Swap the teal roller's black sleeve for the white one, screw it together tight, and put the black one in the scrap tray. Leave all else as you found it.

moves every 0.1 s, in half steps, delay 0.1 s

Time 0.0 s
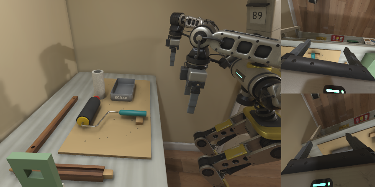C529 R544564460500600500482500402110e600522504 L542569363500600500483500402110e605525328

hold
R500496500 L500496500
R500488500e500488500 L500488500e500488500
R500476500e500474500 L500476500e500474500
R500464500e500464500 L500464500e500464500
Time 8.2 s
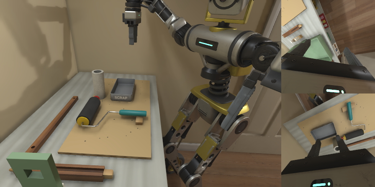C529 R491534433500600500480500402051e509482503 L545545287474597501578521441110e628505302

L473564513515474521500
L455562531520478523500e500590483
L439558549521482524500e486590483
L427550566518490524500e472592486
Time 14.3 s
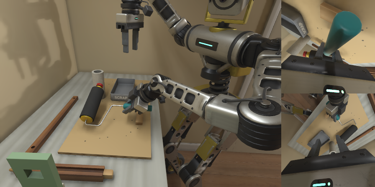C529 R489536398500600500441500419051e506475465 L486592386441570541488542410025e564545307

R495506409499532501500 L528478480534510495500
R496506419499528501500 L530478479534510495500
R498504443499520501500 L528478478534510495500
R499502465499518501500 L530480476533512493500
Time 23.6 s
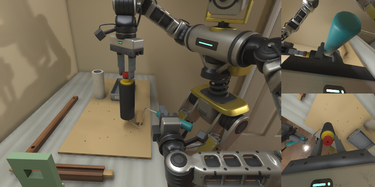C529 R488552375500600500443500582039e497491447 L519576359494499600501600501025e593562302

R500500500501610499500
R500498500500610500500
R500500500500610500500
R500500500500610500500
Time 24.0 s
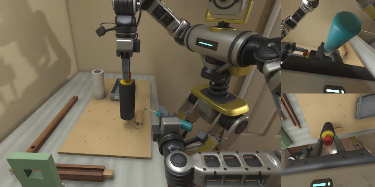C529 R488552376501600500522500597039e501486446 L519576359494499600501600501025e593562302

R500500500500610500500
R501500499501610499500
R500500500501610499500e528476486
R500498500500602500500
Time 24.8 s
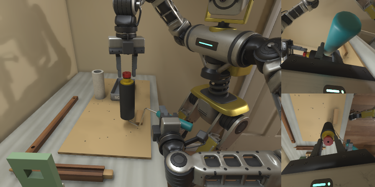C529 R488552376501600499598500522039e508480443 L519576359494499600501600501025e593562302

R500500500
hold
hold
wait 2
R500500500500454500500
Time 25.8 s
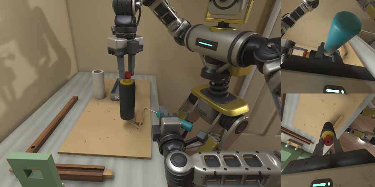C529 R488552375501600500556500583031e503484445 L519576359494499600500600501025e593562302

R500500500500390500500
R500500500500390500500
R500500500499390501500
R500500500499392501500e489514506
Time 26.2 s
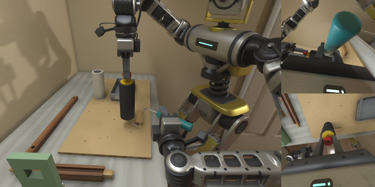C529 R488552375501600500476501597031e499490447 L519576359494500600500600501025e593562302

R500500500499392501500
R500500500499390501500
R499500501499390501500
R499500501499390501500
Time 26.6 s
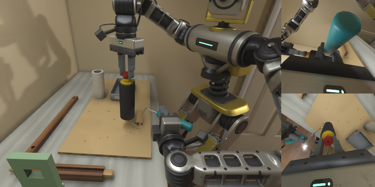C529 R488552375501600500412501548031e496494447 L519576359494500600500600500025e593562302

R500500500499390501500
R500500500500390503500
R500500500499390501500e494512500
R499500501499390501500
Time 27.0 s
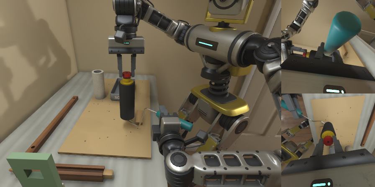C529 R488552375501600500406501467031e494498447 L519576359494500600501600500025e593562302

R499498501499390501500
R499498501499392501500
R497500500499392501500
R499500501499390501500
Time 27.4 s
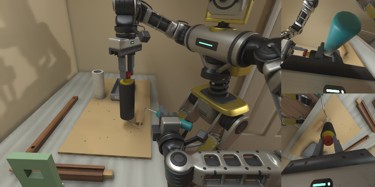C529 R488552375501600500461500408031e492502447 L518576359494500600501600500025e593562302

R500500500499390501500
R500498500499390501500e497508500
R499498499499390501500
R500498500499390501500 L501498499503500503500
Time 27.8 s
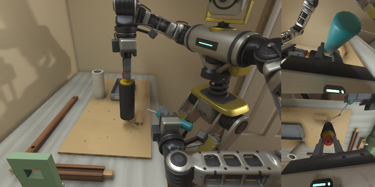C529 R488552375501600500542500409031e491505447 L518575359494500600501600500025e593562302

R500500500499398501510
R499500501500436500509
hold
hold
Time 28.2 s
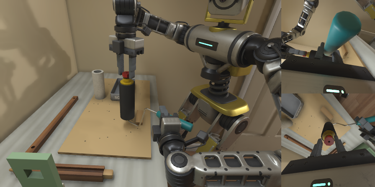C529 R487552376501600500580500440040e491507447 L519576359494499600500600501025e593562302

R501500499500508500500
R501500499500546500500
R500500500500588500500
R500500500500606500500e504484504
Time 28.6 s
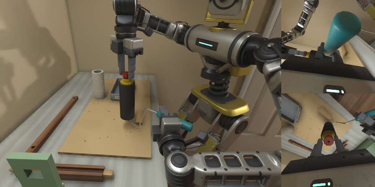C529 R488552375501600500555500416040e491506447 L519576359494499600500600501025e593562302

R500500500500610500500
R501500501500610500500
R500500500500610500500
R500498500500610500500e507480501
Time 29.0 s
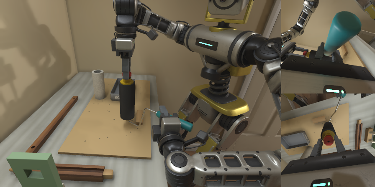C529 R487552376500600500475500403040e492503447 L519576359494499600500600501025e593562302

R501498499500610500500
R500500500500610500500
R499502501501612499500
R500500500500610500500e510480501
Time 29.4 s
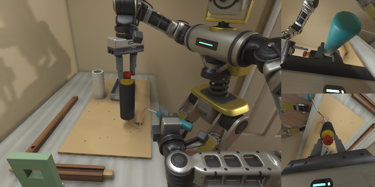C529 R488552376501600500411501454040e493499447 L519576359494499600500600501025e593562302

R501500499500610500500
R503498500500610500500
R500500500500610500500
R500500500500610500500e513478499
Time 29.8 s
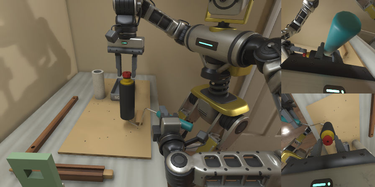C529 R488552375500600500406500535040e495495447 L519576359494499600500600501025e593562302

R500500500500610500500
R500498500500610500500
R500500500501610499500
R500500500501610499500
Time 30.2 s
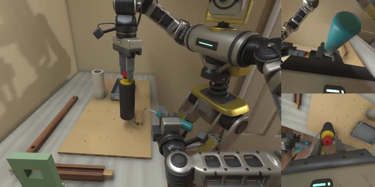C529 R488552375501600500464500593040e498490447 L519575359494499600500600501025e593562302

R500500500500610500500e520474494
R501500501500610500500
R501498501500610500500
R500500500501610499500
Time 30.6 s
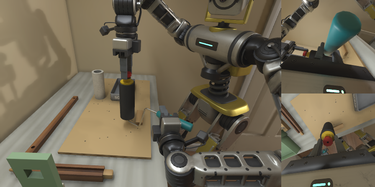C529 R488552376500600499545500589040e502485445 L519575359494499600500600501025e593562302

R500500500501610499500
R500500500500610500500
R500500500500602500500
R500500500501564499500
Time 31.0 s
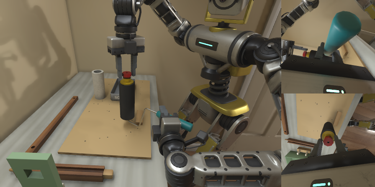C529 R488552376501600499596500528040e507481443 L519575359494499600500600501025e593562302

hold
hold
R501500501500500500461
hold
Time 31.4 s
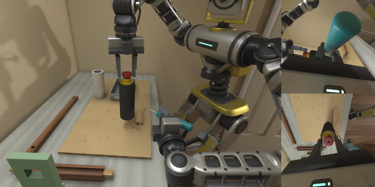C529 R488552375501600500598499519031e507481443 L519575359494499600500600501025e593562302

hold
hold
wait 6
R501498501499452501500
R501498501499406501500
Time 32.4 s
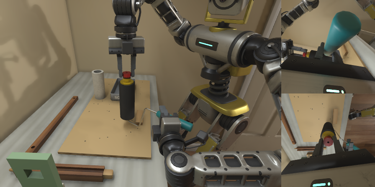C529 R488552376501600500594500533031e507481444 L519575359494499600500600501025e593562302

R500500500500392500500e480518508
R500500500500390500500 L500500500
R500500500499390501500
R500500500499390501500
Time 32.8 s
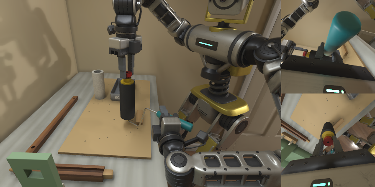C529 R488552376500600500540500592031e502486446 L519576359494499600500600500025e593562302

R500498500500390500500
R500498500500390500500
R500500500497390500500
R499500501497390500500e487516507
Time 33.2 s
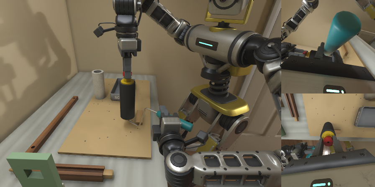C529 R488552376501600500458500591031e498491447 L519576359494500600500600500025e593562302

R500498500499390501500
R500498500500390500500
R499498501499390499500
R499498501499390499500
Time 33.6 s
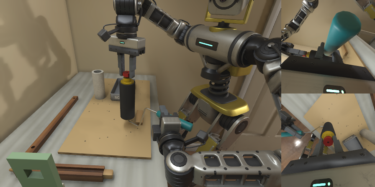C529 R488552375501600500405501530031e495495447 L519575359494500600500600500025e593562302

R499498501499390501500
R499498501499390501500e493512504
R499498501499390499500
R499498501500390500500
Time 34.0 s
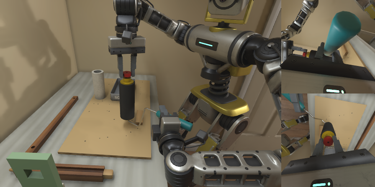C529 R488552375501600500414500449031e493499447 L519575359494500600500600500025e593562302

R499498501500390500500
R499498501500390500500
R497498503499390501500
R497498503499390501500e496508501
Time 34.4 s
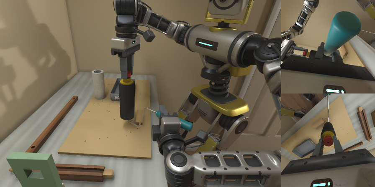C529 R488552375501600500480500402031e492503447 L518575359494499600500600501025e593562302

R499498501500390500500
R499498501500390500500
R499498501499390501500
R499498501499398501510
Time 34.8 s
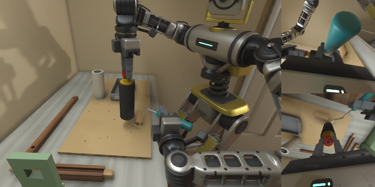C529 R488552376501600500560499420031e491506447 L518575359494499600500600501025e593562302

R499498501500436500508
R500498500500478500500
hold
hold
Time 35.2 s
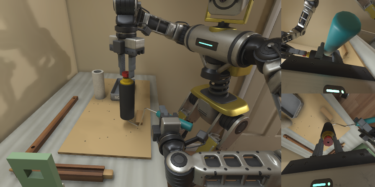C529 R488552376501600500580499440031e490507447 L519575359494499600500600501025e593562302

hold
hold
R500500500500500500500
R500500500500508500500
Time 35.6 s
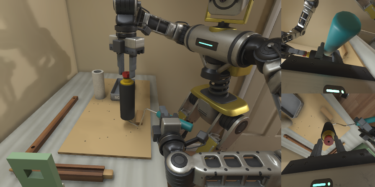C529 R488551376501600500580499440039e490507447 L519576359494499600500600501025e593562302

R500500500500546500500
R501500499500588500500e504484501
R501500499500606500500
R501500499500610500500
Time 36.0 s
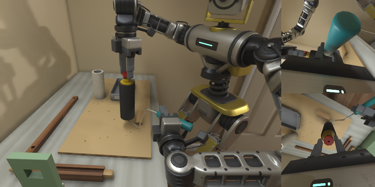C529 R488551376500600500536499407039e491504447 L519576359494499600500600501025e593562302

R501500501501610499500
R500500500501610499500
R500500500500610500500
R500500500500610500500e508480503
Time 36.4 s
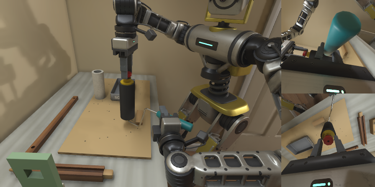C529 R488551376501600500455500411039e492502447 L519576359494499600500600501025e593562302

R500498500500610500500
R500500500500610500500
R500500500500610500500
R500500500500610500500
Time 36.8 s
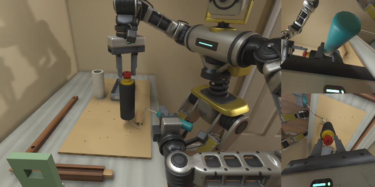C529 R488551376500600500404500473039e494498448 L519576359494499600500600501025e593562302

R500498500500610500500e511478500
R500500500501610499500
R500500500501610499500
R500500500500610500500
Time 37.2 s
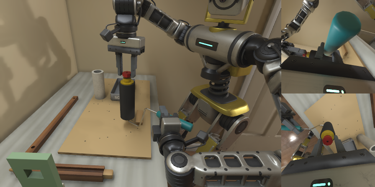C529 R488551375501600500416501554039e496494447 L519576359494499600500600501025e593562302

R501500501500610500500
R501500501500610500500e516474496
R500500500500610500500
R500498500500610500500
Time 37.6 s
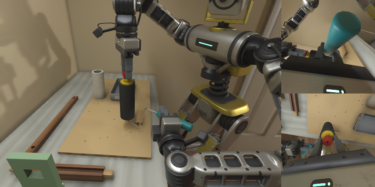C529 R488551376500600499484501599039e499489447 L519576359494499600500600501025e593562302

R500500500501610499500
R500500500501610499500
R501500499500610500500
R501500501500610500500e526474489
